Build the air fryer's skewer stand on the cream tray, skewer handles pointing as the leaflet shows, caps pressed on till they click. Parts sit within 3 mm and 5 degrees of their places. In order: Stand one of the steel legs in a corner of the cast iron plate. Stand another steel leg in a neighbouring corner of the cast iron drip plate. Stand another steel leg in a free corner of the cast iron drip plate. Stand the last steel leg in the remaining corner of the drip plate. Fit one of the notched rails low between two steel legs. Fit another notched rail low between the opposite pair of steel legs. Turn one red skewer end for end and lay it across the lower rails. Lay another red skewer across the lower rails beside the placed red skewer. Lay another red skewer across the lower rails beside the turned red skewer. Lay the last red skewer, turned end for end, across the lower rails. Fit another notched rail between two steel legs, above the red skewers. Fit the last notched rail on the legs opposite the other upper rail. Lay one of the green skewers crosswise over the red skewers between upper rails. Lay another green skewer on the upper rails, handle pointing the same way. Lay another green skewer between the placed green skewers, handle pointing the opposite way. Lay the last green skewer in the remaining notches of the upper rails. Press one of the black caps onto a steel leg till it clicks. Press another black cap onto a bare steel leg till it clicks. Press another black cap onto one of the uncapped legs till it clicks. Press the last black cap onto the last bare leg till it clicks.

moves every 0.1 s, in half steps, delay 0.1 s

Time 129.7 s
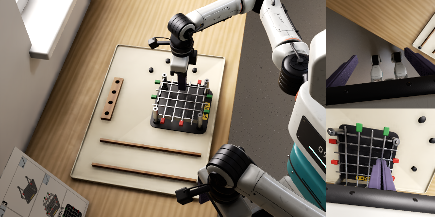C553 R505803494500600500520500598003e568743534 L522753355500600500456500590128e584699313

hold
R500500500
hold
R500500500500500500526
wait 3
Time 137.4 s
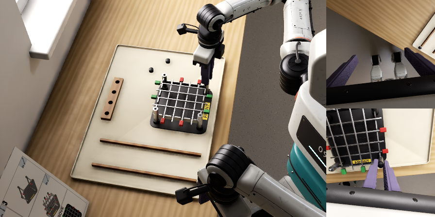C553 R525797497499600500545500590015e590736534 L522753355500600500456500590128e584698313

hold
R502500500500500500513
hold
hold
hold
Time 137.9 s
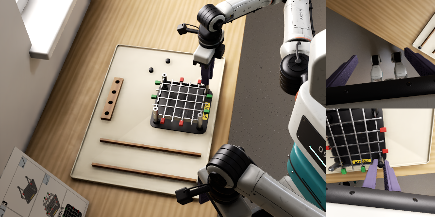C553 R525797497499600500545500590028e591736534 L522753355500600500456500590128e584698313

R500496500
R500478500
R496462503
R481470520
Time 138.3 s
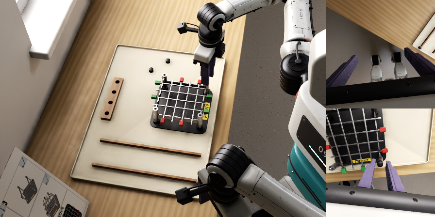C553 R525794497499600500545500590028e590736534 L522753355500600500456500590128e584698313

R465488540498500498500
R446498564
R431506582e461506503
R424522589
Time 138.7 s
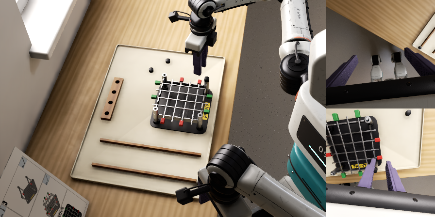C553 R516791508500600499545501589028e584736534 L522753355500600500456500590128e584698313

R422540591
R424560589
R429572582
R446560564
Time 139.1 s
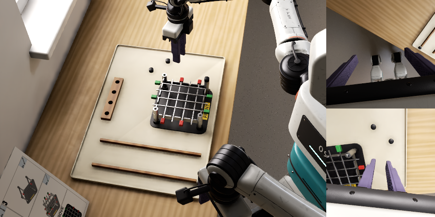C553 R499801527501600498545501589028e572737534 L522754355500600500456500590128e584698313

R467538540504500502500
R483516520
hold
hold
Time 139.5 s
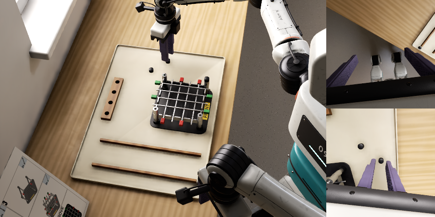C553 R493808535500600499545500590028e568738533 L522753355500600500456500590128e584698313

hold
R502510500
R502518498
R500524498e504506500
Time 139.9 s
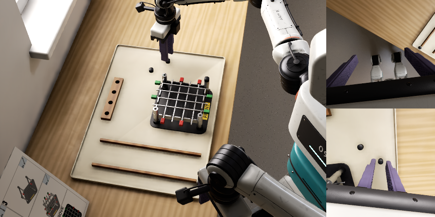C553 R493810535500600500545500589028e568738533 L522753355500600500456500590128e584698313

R500528500e502506500
R500522500e500502500
R500514500e500502500
hold
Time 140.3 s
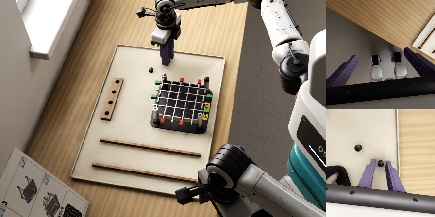C553 R493814535500600500545500589028e568739533 L522753355500600500456500590128e584698313

R500502500
hold
hold
R500500500500500500472
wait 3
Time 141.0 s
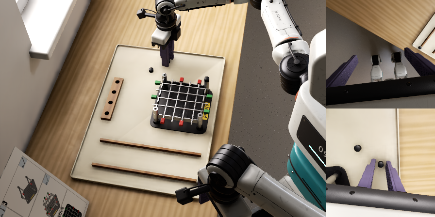C553 R493815535500600500545500590028e568739533 L522753355500600500456500590128e584698313

hold
hold
R500498500
R500486500
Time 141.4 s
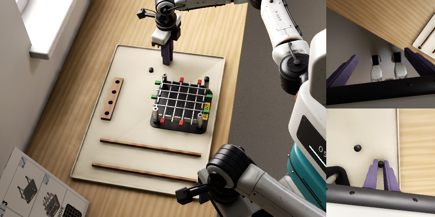C553 R493814535500600500545500590015e568739533 L522753355500600500456500590128e584698313

R499468496
R499450476
R498436453
R495430429
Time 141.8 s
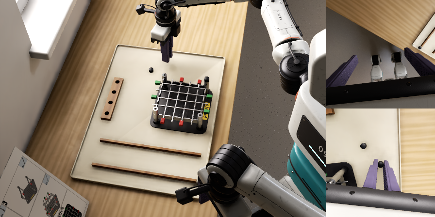C553 R493804530499600500545500589015e568738533 L522753355500600500456500590128e584698313

R491432410
R492438404
R493448408e457514491
R495472431
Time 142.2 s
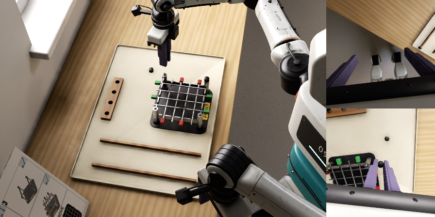C553 R491791510500600501545500589015e561739532 L522754355500600500456500590128e584698313

R496498455
R499516478
R501520494
R500512500
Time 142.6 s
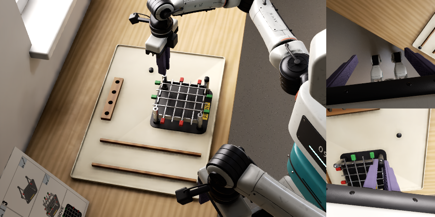C553 R491792504500600500545500589015e559740531 L522753355500600500456500590128e584698313

hold
hold
R500506502
R500512502
R500512502
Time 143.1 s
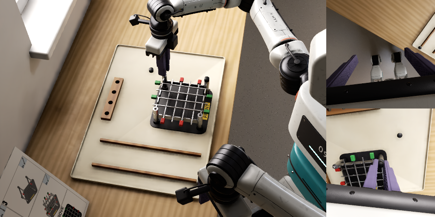C553 R491794504500600500545500589015e559740531 L522753355500600500456500590128e584698313

R500510500
R500506500
hold
hold
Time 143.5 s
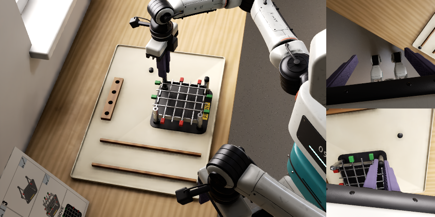C553 R491795504500600500545500589015e560740532 L522753355500600500456500590128e584698313

R500502500
R500504500
R500508498
R500510498
R500510500
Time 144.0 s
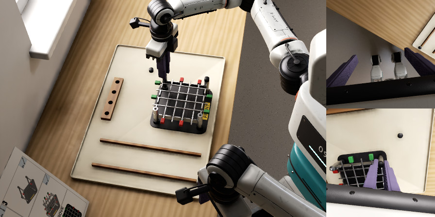C553 R491796504500600500545500589015e560740532 L522753355500600500456500590128e584698313

R500516500
R500520500
R500522500
R500526500
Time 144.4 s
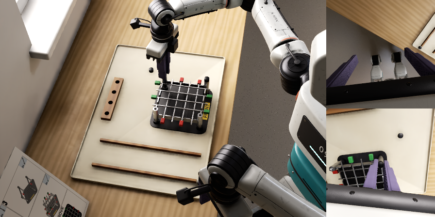C553 R490797504499600500545500589015e560739532 L523753354500600500456500590128e584698313

R500528500
R498502502500500500500
R500502500
hold
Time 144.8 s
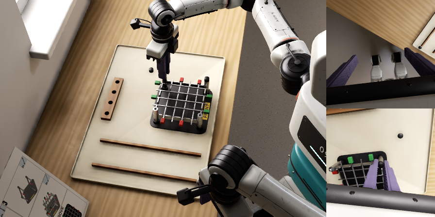C553 R490797504499600500545500589015e560740532 L522754355500600500456500590128e584699313

hold
hold
hold
R500504500500498498513
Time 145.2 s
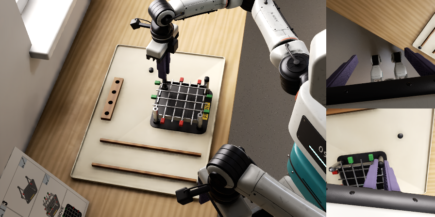C553 R490797504499600500545500589015e560739532 L522753355500600500456500590128e584698313

hold
hold
hold
hold
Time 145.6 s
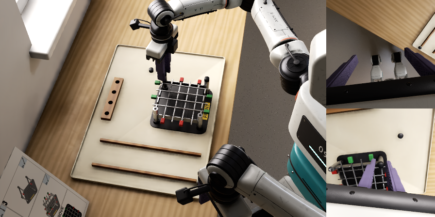C553 R490797504500600500544500590028e560739532 L522753355500600500456500590128e584698313

R500498498
R500492498
R500472500
R495458509
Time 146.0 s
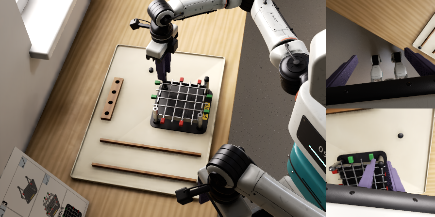C553 R490793504500600500544500590028e559740532 L522753355500600500456500590128e584698313

R482470532
R467500556
R452548579
R447582586500500500500
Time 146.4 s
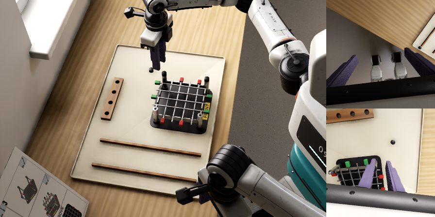C553 R484795515500600500544500590028e556740531 L522753355500600500456500590128e584698313

R462582566
R479562536
R492530515
R498508504
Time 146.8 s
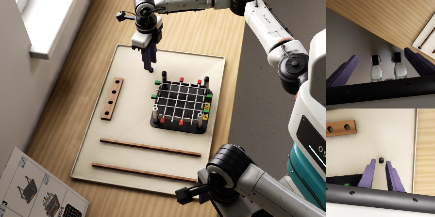C553 R478808525501600500544500590028e553741529 L522753355500600500456500590128e584698313

hold
hold
hold
R502502500
R502508500
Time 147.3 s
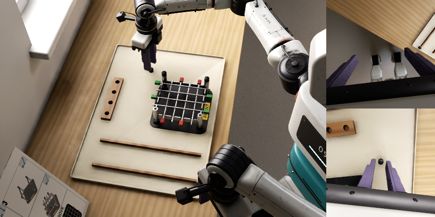C553 R478809525500600500544500590028e553741530 L522753355500600500456500590128e584698313

R502516500
R502524500
R500528500
R500522500
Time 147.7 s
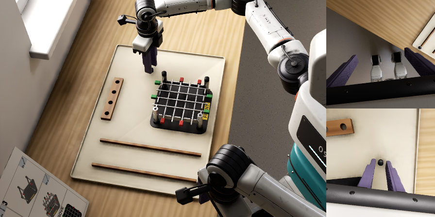C553 R479814525500600500544500590028e553741530 L522753355500600500456500590128e584698313

R500514500
R500506500
hold
hold
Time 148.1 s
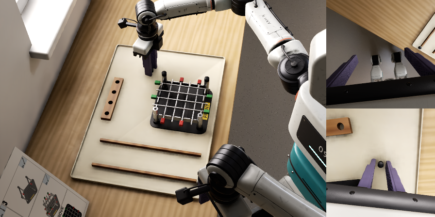C553 R479815525500600500544500590028e553741530 L522753355500600500456500590128e584698313

R500500502500502500472
hold
R500500500500500500500
hold
hold
